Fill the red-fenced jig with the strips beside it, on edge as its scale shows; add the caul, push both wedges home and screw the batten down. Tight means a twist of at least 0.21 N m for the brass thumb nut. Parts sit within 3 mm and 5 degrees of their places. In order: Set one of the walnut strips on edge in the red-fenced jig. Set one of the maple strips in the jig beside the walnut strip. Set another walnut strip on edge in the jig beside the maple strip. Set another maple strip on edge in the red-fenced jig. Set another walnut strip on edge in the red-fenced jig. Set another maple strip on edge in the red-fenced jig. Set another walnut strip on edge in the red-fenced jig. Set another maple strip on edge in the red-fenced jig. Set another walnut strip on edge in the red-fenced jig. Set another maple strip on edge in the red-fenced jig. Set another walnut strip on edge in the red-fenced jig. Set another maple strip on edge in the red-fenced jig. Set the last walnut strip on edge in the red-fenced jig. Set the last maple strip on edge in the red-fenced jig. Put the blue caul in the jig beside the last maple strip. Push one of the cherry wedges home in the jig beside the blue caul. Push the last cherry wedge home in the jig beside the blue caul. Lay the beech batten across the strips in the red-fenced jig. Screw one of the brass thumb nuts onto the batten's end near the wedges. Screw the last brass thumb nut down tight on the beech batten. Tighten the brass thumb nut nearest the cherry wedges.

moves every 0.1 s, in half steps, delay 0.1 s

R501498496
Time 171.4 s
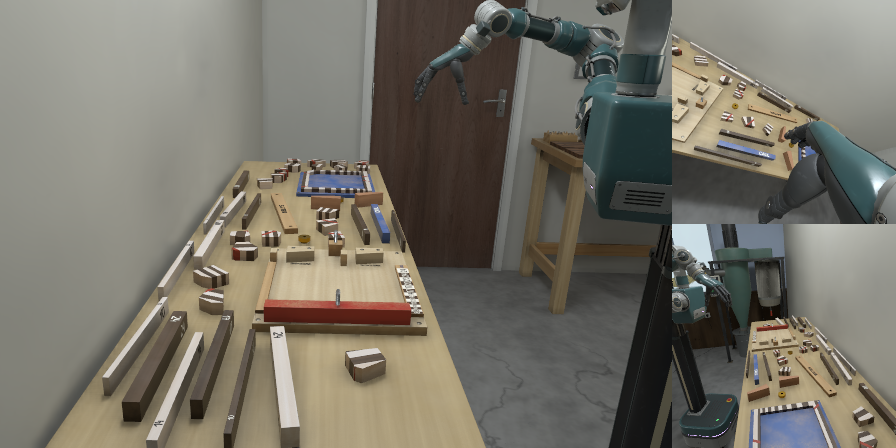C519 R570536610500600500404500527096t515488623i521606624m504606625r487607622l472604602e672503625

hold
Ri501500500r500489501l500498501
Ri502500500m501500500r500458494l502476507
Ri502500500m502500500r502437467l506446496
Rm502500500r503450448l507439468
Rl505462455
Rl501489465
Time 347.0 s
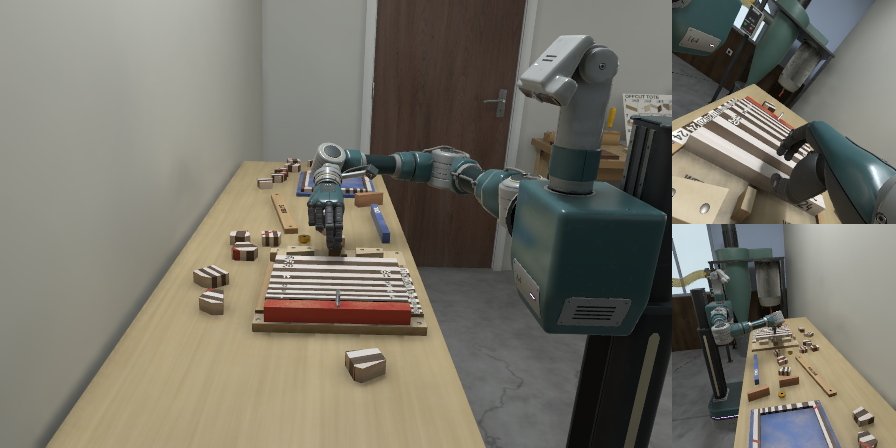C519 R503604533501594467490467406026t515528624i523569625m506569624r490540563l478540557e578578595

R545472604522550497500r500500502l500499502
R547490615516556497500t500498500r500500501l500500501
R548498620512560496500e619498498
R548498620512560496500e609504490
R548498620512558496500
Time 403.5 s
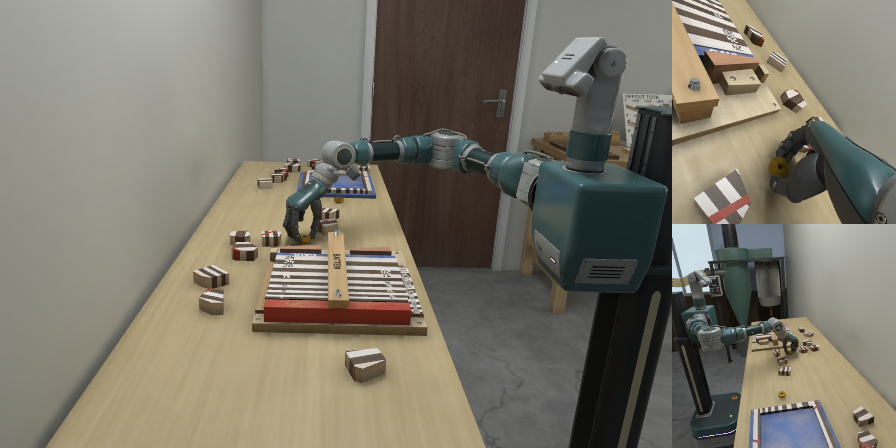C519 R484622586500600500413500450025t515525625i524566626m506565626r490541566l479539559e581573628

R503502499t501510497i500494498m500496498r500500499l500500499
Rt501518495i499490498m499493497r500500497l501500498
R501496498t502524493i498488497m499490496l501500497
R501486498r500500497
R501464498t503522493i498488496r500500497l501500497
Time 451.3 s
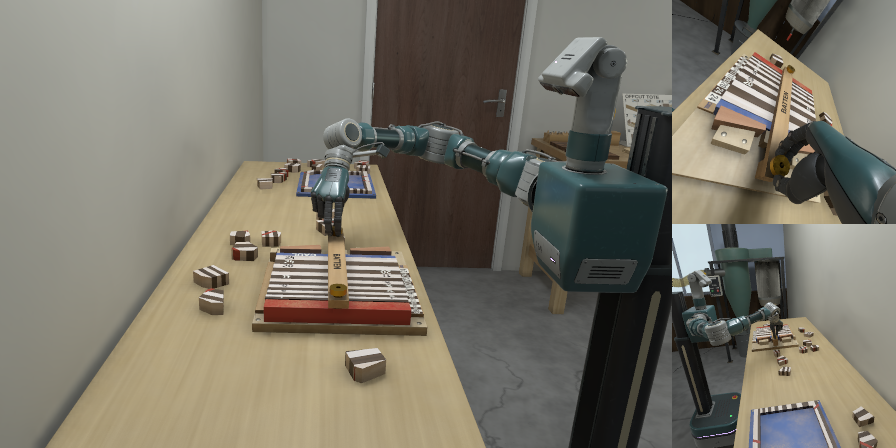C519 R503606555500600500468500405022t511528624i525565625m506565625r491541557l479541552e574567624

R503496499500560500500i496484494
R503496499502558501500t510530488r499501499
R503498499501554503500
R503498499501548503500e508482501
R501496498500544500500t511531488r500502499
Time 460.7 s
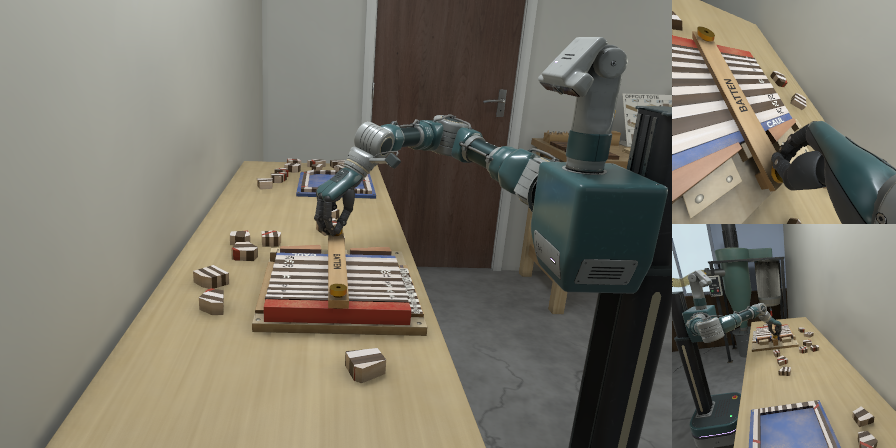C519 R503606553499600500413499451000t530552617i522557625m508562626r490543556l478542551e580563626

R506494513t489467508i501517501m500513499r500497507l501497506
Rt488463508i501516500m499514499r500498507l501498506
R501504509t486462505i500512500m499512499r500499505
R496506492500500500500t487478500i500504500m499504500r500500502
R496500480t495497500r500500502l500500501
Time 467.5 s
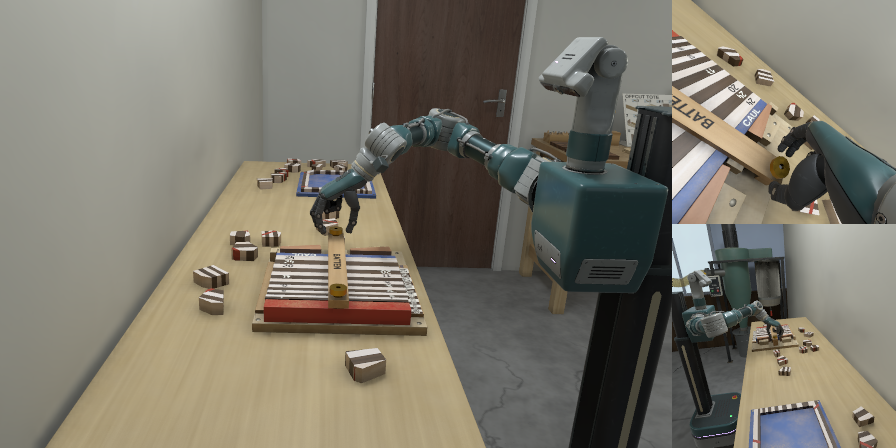C519 R503606555500600500400500494044t514517624i524576625m506577625r490541561l479540555e576558623

R501498498498422499500t500501500r500500502l500500502
R501498498497450501500r500500502
R501500498499482502500r500500502
Rr500500502l500500502
Rr500499501
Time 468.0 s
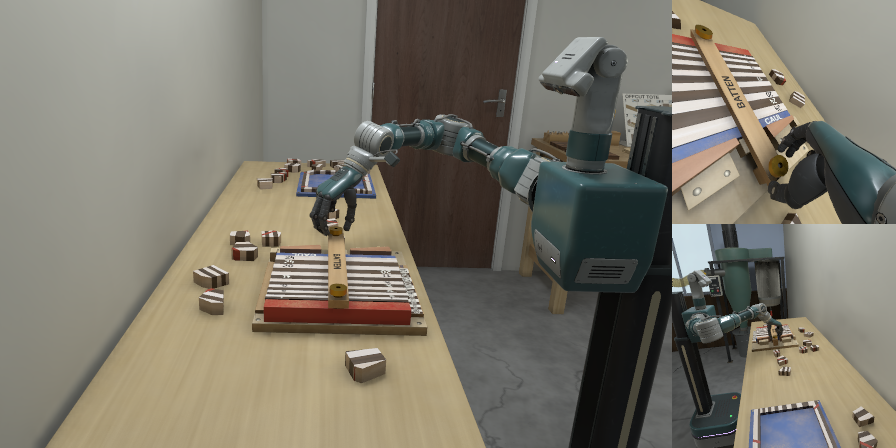C519 R503606555499600499413499451043t515518624i524576625m506576625r490541565l478540558e581563627

R503498499l501500501
hold
Rt500502500i500498500m501498500
R503498497t500505500i500496500m501496500
Ri500496500
R503500497t500504500i500496500m500496500
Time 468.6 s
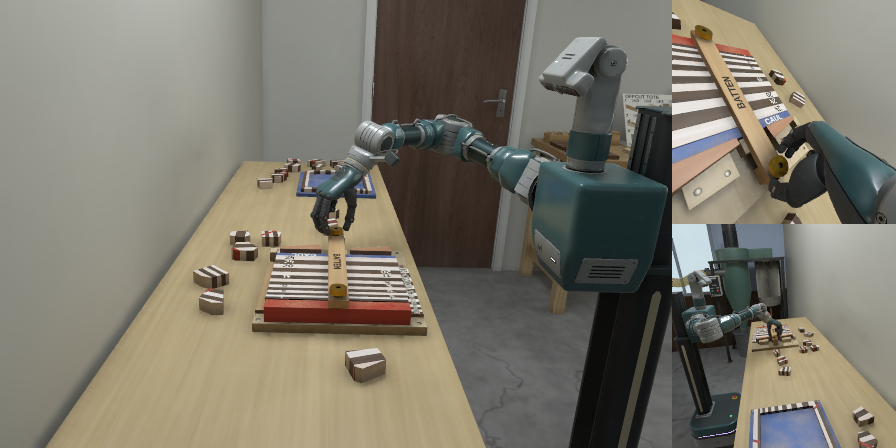C519 R503605555499600499413499451036t515521624i524572625m507573625r490540566l479540559e581563627

R503502497t500504500i500496500m500496500
Rt500504500i500496500m500496500
Rt500504500i500496500m500496500
Rt500504500i500496500m500496500
Rt500504500i500501500m500501500
Rt500506498i499497499m499498499
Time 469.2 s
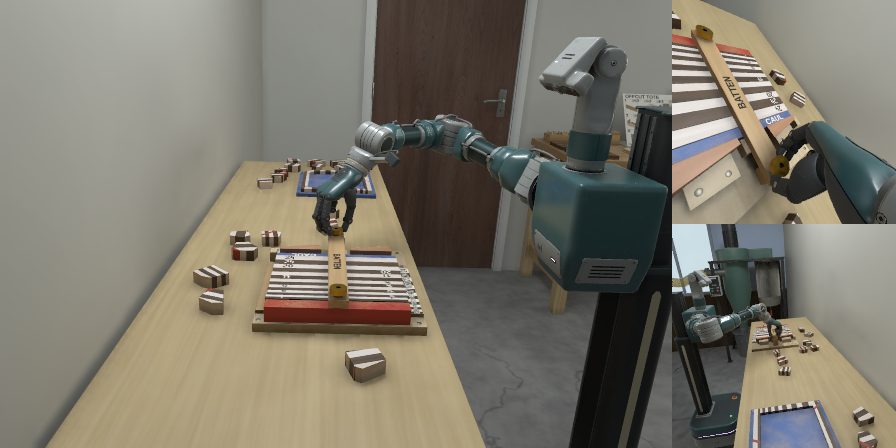C519 R504606555499600499413499451026t515526625i524567626m507568625r490540566l479540559e581563627

Rt501517495i499491498m499492497r500501498l500500498
Rt503527490i498485496m499486495r500500497
Rt503528489i498484495m500486495l500500497
Rt503529489i498484495m500487495r500500497
Rr500500497l501500498
Ri498484495r500500497l501501498
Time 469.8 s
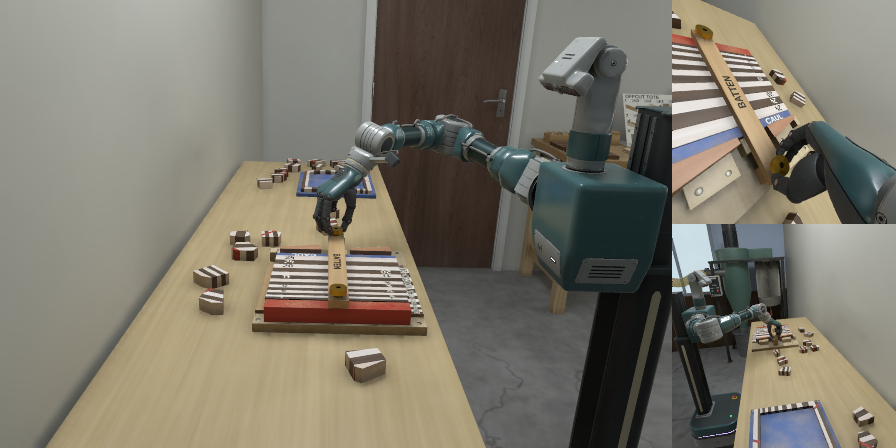C519 R504606555499600499413499451022t515529624i524567625m506565624r490540562l479540556e581563627

Rr500500497l500501498
hold
R501498496r499501497l500500498
hold
Rl500501498
hold
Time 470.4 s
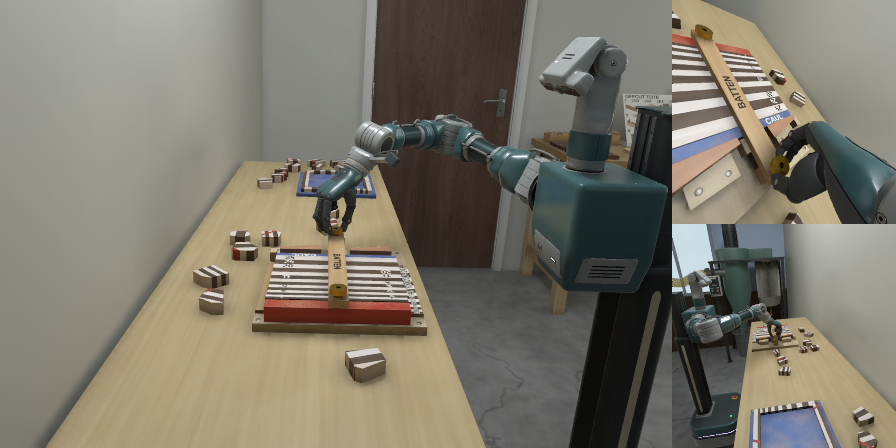C519 R504606555499600499413499451022t515529624i524566625m506565624r490541557l479541552e581563627

Ri497484495r500501499
R501498496502516501500
R503498497503544499500
R503498497500558500500r500502499l500500499e489480490
R501498498500556500500
R500498500500540500500t510529489
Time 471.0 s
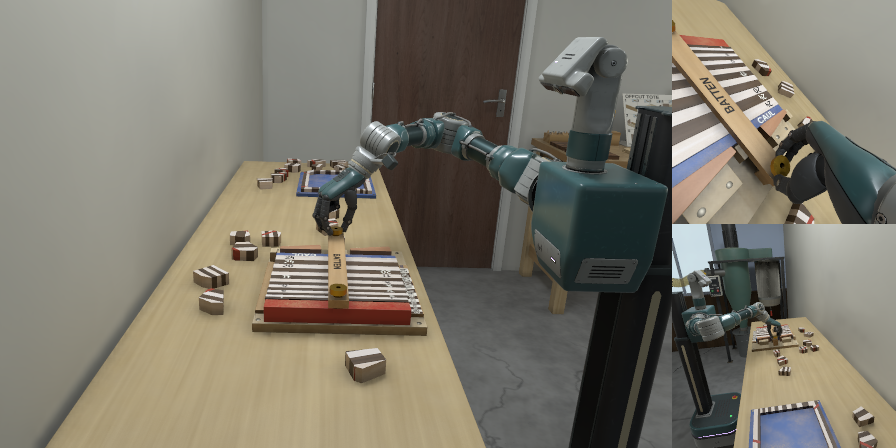C519 R504606554500600500403500476021t510529623i524565625m506566625r490542556l478542551e579560625

hold
Rt514529489
R501498498502502501500
Rt515529489m499486495
hold
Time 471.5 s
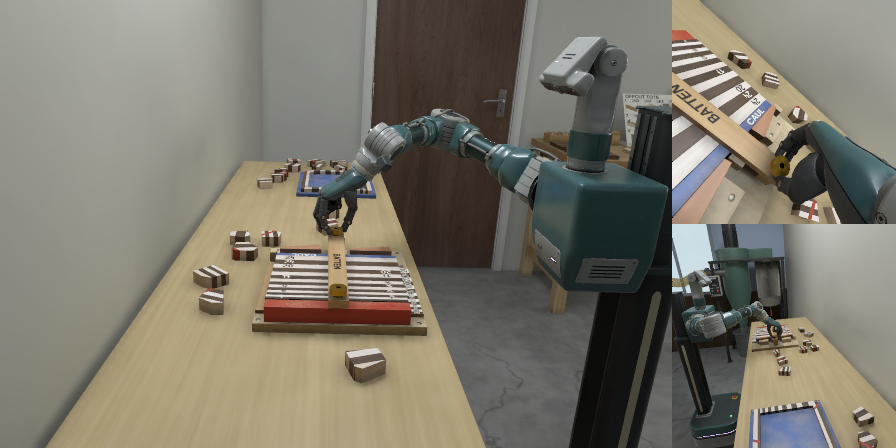C519 R504606554499600500400499493020t508529623i524564625m507566625r490543556l478542551e577559624

Rt516529488
R503498499
Rt517530488
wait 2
R503498499500524500500
R503498499500542500500t517530488i496485495
R501498496500532500500
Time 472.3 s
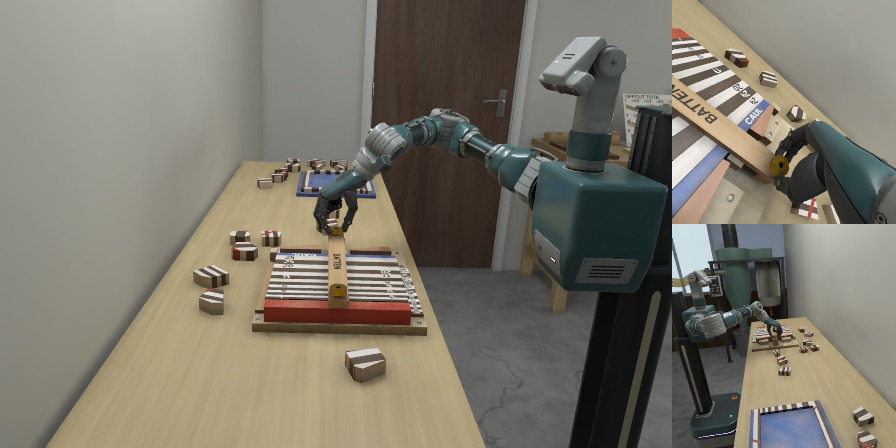C519 R504606555499600500400499499021t510529623i525565625m506565625r490543556l478542551e576558623

Rt518530488i496483494m499489495
hold
Rm500496498
Ri498481493
hold
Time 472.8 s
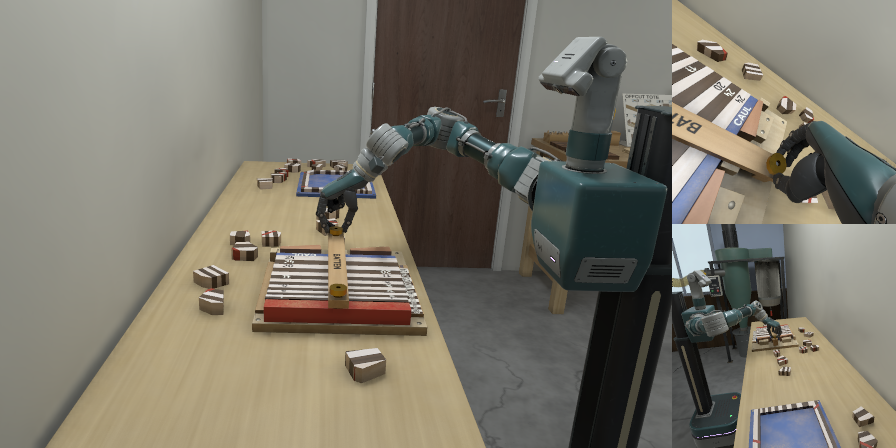C519 R504606556499600500401499513017t513530624i523567625m505559623r490543556l478542551e574557622

hold
R500496487t509515495i499490497m500498499
Rt500501500i500500501m499500500
Rt500499500i500501500m500501500
Rt501499500i500502500m500502500
Rt503499500m501502500
Rt504499500i500503500m501501500
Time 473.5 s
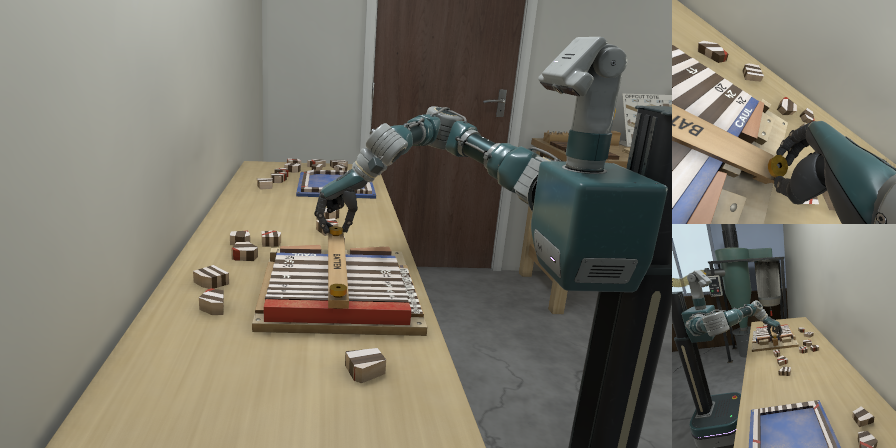C519 R503606555499600500401499513023t509527624i523568626m505562623r490543556l478542551e574557621

Rt505493500i500508500m501509501r500498504l500499503
R502498494500494500500t505490500m501513501
R501498496501464498500t503492500i500504500m502513501r500498507l501498506
R502500501501432498500t501497501i501500500m501506501l501499504e538522530
R504500501498418499500t500501500m500500501l500500503
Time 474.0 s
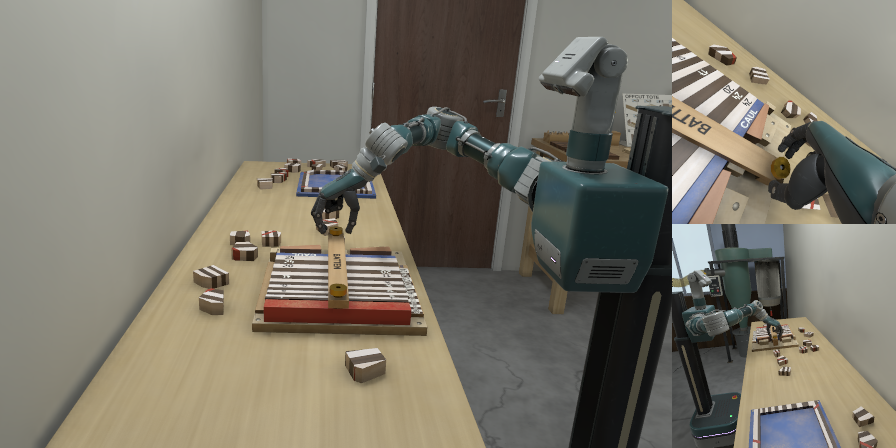C519 R503605554500600500400500502044t515517624i523576626m506576625r490541560l478540554e575558622

R502498501497422501500r500500502l500500502
R499498497499452502500t500501500r500500502l501499502
R501498498499482502500r500500502l501499502
Rr500500502
hold
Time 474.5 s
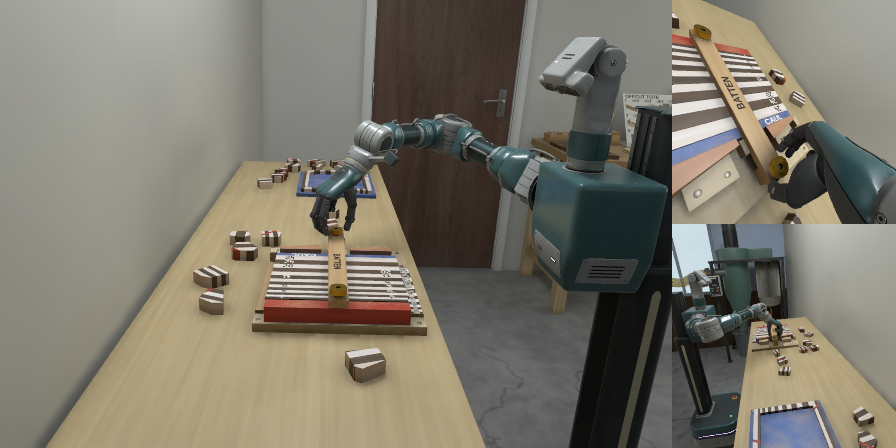C519 R503605555500600499413499451043t515518624i524576626m506576626r490540565l479539559e581563627

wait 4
R503500499
hold
hold
hold
R501500498t500505500i500494500m500494500
R501502498502500501500
R503502497t500505500i500494500m500494500
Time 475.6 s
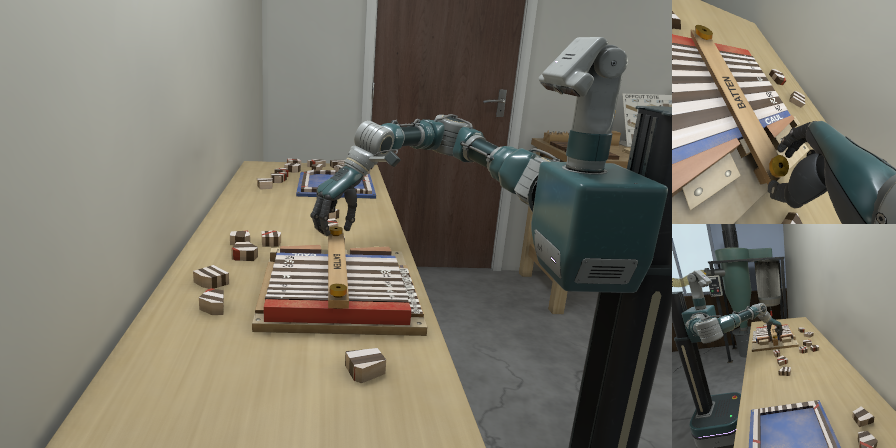C519 R503606555500600499413499451040t515519624i524574626m506575626r490540566l479539559e581563627

R503502497t500504500i500494500m500494500
Rt500504500i500494500m500494500
Rt500504500i500498500m500494500
Rt500505500m500499499
Rt500505499i499494499m500496498
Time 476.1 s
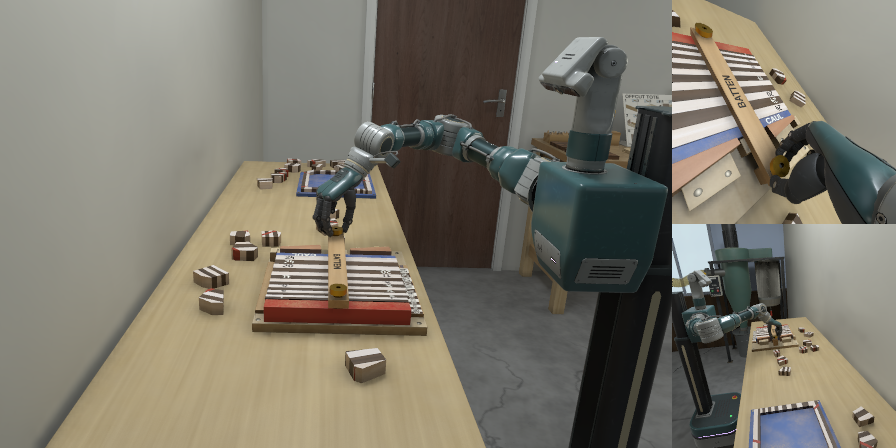C519 R503606555500600500413500451026t515526625i524567626m506566626r490540566l479539559e581563627

Rt501516495i498488497m500490496r500500498l500501498
Rt502526491i497483495m499485494r500500497l501500497
Rt503530489i497481494m499484493l501500497
Rm499484493r500500497l501500497
Rt503530489r500500497
Rr500500497l500500498
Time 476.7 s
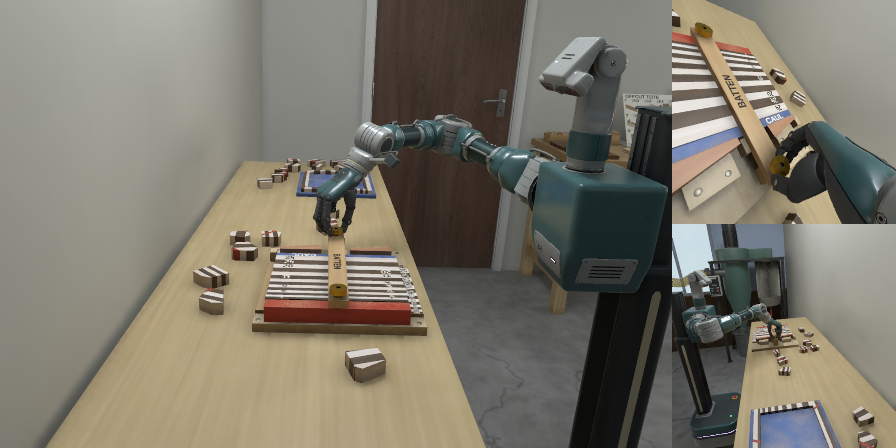C519 R503606555500600500413499451021t515528624i524566626m505563625r490540562l479539556e581563627

R503498499500506500500i497481493m501486494r500500497l500500498
R503498499500530500500e497486495
R503498497500554500500t503530488r500501497l500501498
R503496497502558501500
R503496499502550501500
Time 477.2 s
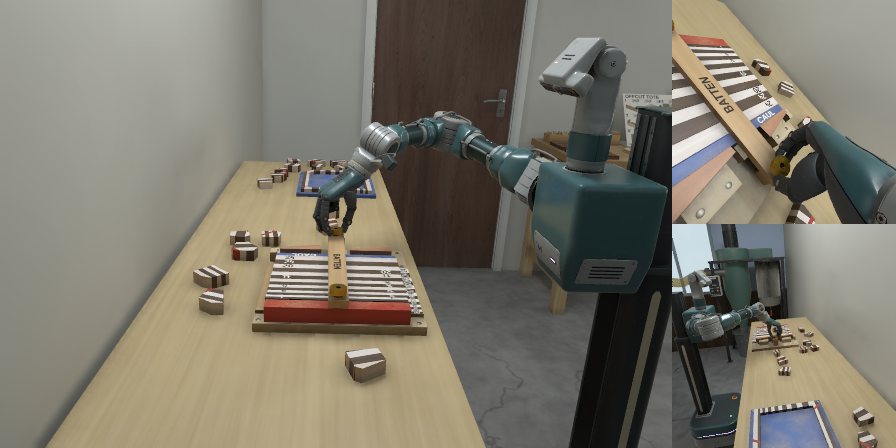C519 R504606554500600500402500481021t509528624i524564625m507565626r491541558l479540552e579560625

R502496501500530500500t511529489m499483493r499501499l500501499
hold
Rt515530489i497484495l500501499
Rm498483492r500501499
hold
Rt515530488i497483494r500501499
hold
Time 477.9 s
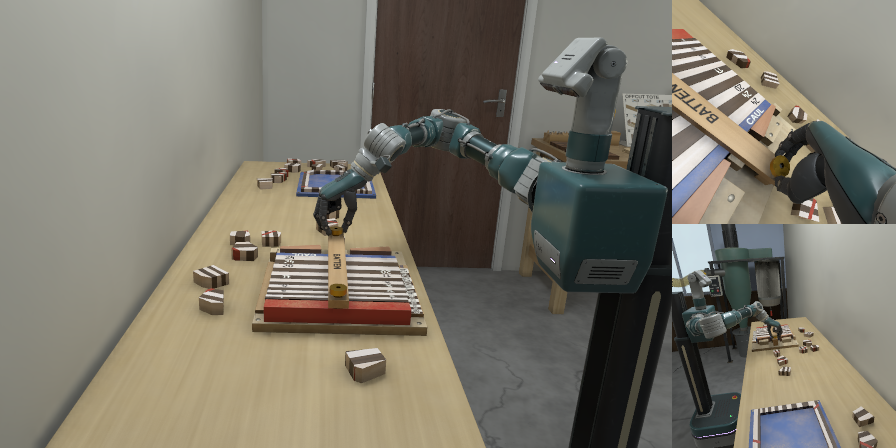C519 R503606555499600500400499493020t510529624i525564626m507564625r490543556l478541551e577559624

Rt516530488
R503498497
Rt517530488
R503498497502504501500
R503498497500522500500
R503498497501538498500t517531487
R503498497501530498500
Rt520531487i495482493
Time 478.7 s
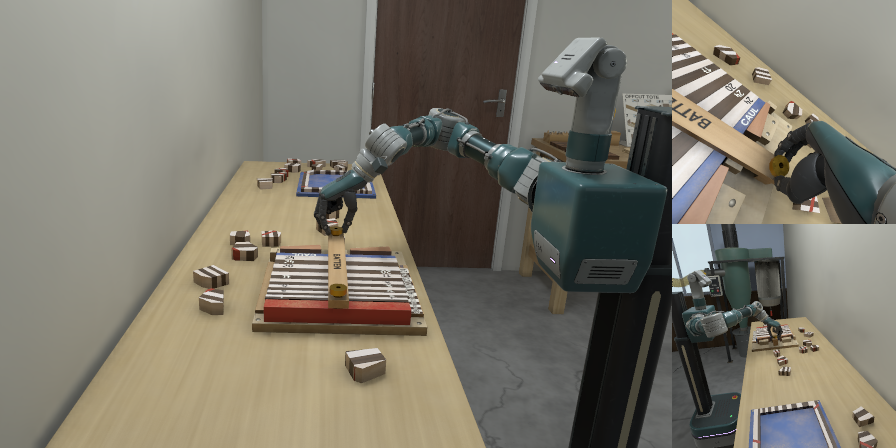C519 R503606555500600500401500510019t510529624i526564626m506563625r490543556l478541551e574557622

Ri495480493m499487495
hold
hold
Ri494479492
hold
R502498494500502500500
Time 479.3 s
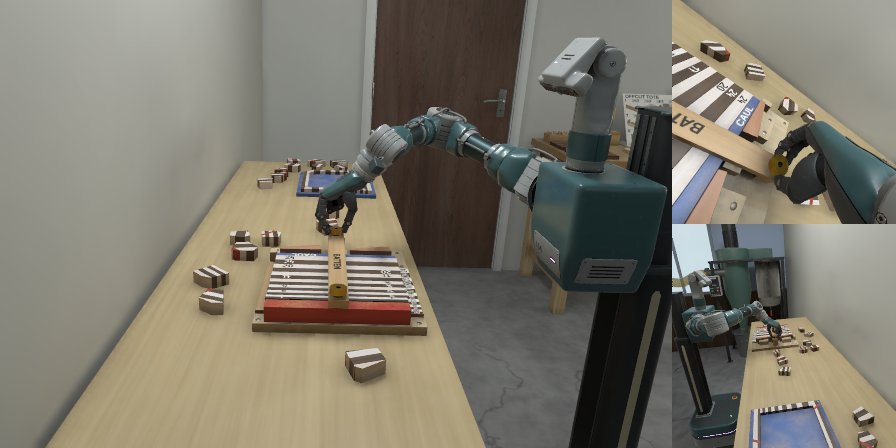C519 R504606555500600500401500512019t510529624i525566626m505561625r490543556l478541551e574557621

Rm500492496
R501496485t516530487m500496498
Rt512523492i499483495m500497499
Rt505508498i500494498m500499499
R501496484t500499500i500501500m500500499
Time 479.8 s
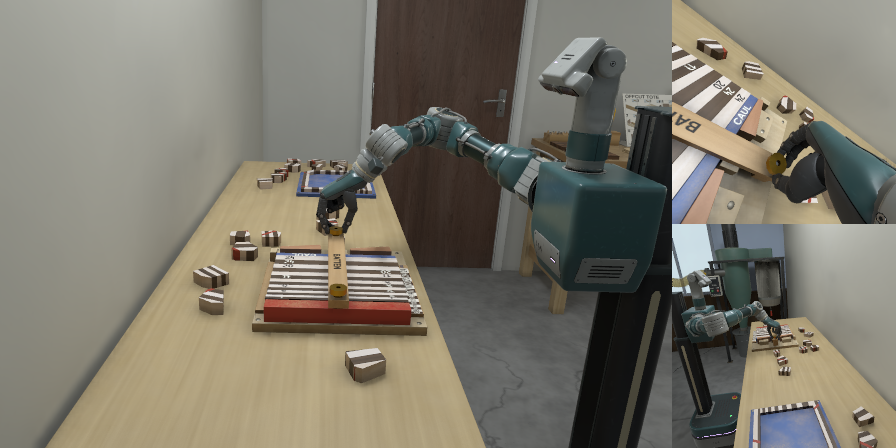C519 R504606557500600500401500513017t513529624i522566626m505557623r490543556l478541551e574557621

Rt501499500i500501500m500501500
Rt502499500i500502500m500501500
Rt503499500i500502500m500501500
R503496492t504497500i500505500m501506500r500499501l500499501
R502490494t504491500i501509499m501514500r500497503l501497503
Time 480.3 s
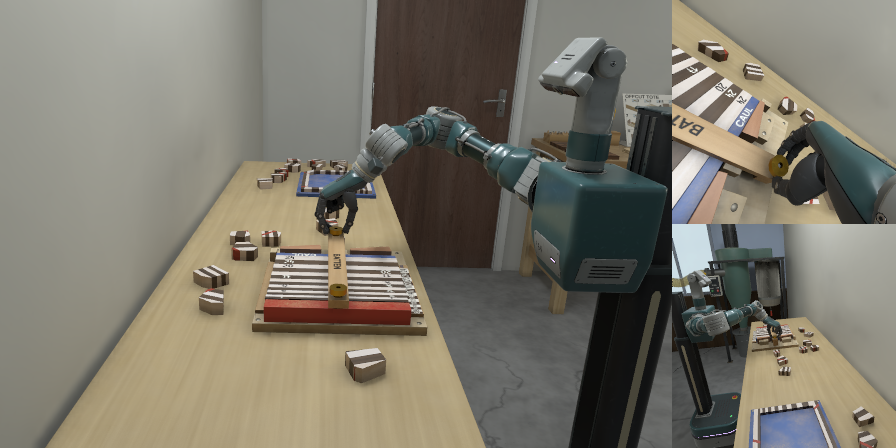C519 R503606555500600500401500513026t513525624i522569626m505562624r490543556l478541551e574557621

R502482494t503485500i501513500m502521500r500498506l501498505
R505464497t501486500i501512499m501521500r500499504e508482501
R509446499t499492500m500510500r500500503
R522434499i501502499m500502500r500500502l500500502
R535430497i501500500m500498501r500500502l500499502
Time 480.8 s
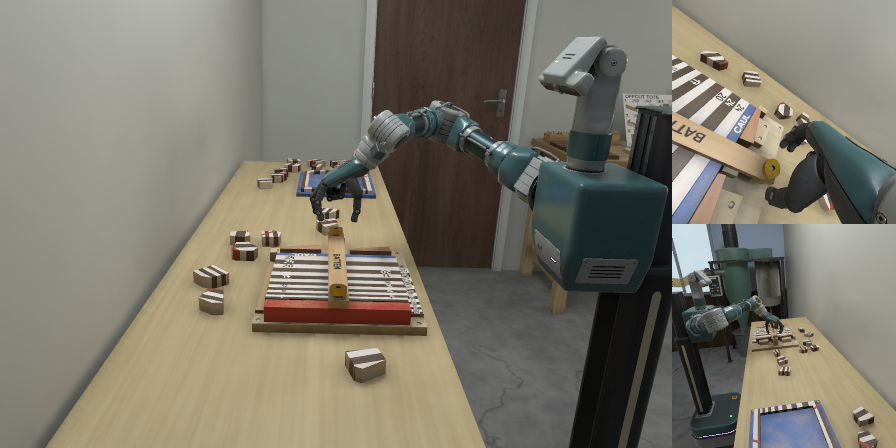C519 R505597554500600500401500513061t515509624i523584625m506586625r490540562l479539556e575553621

R547432499r500500502l500500502
R553436499r500500502
R549446498r500500502l501500502
R539460496r500500502e520486505
R522478497l500500501e514488503
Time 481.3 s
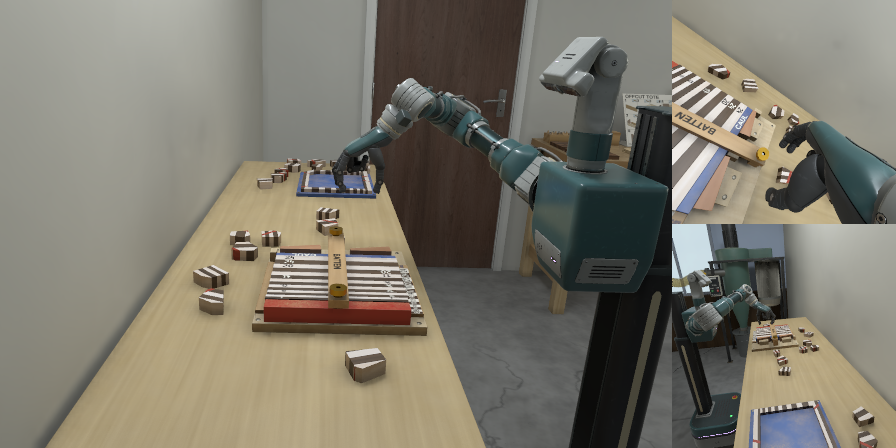C519 R518579555499600499401499513060t515509624i524584625m506584626r490540565l479539559e582548623

hold
hold
hold
hold
hold
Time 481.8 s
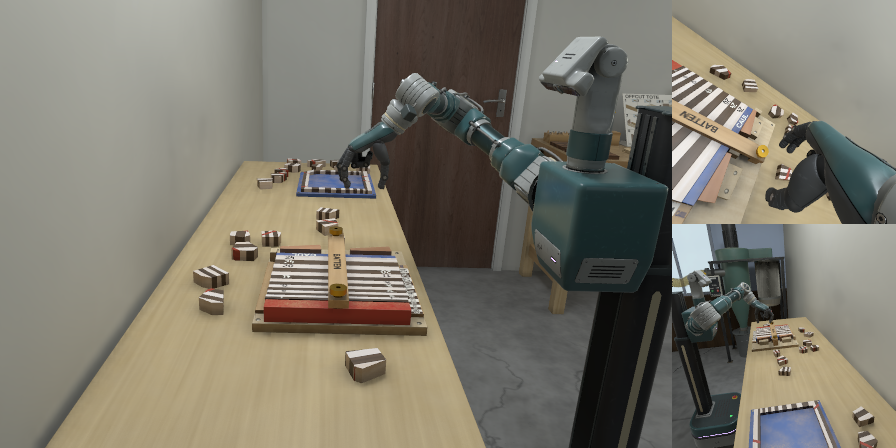C519 R519579555500600499401500513060t515509624i524584625m506584626r490540566l478539559e582547623

hold
hold
hold
hold
hold
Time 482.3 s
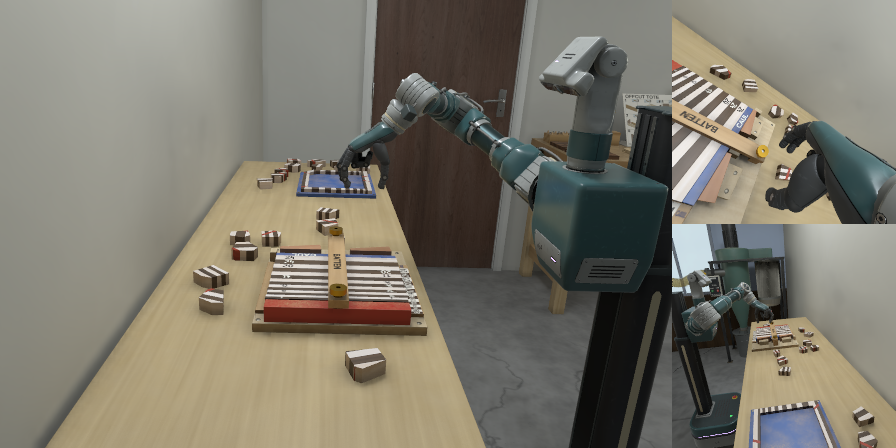C519 R519579555500600500401500513060t515509624i524584625m506584626r490540566l478539559e582547623

done
